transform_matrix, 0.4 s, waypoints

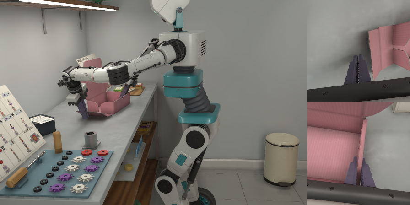R 474 -109 22, 47 0 -88, 0 -100 0, 9. L 496 309 38, 0 -39 -92, 0 -92 39, 3. Base. Camera -322 1683 512, 30 -92 -25, -95 -30 -3
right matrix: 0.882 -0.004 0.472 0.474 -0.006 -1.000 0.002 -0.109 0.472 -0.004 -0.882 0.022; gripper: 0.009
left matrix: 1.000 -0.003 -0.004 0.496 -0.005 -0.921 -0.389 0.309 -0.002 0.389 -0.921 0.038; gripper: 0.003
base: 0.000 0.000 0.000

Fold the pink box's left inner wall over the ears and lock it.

right matrix: 0.882 -0.005 0.471 0.474 -0.006 -1.000 0.001 -0.109 0.471 -0.004 -0.882 0.022; gripper: 0.006
left matrix: 1.000 -0.017 0.025 0.496 -0.006 -0.922 -0.387 0.261 0.029 0.386 -0.922 0.049; gripper: 0.037
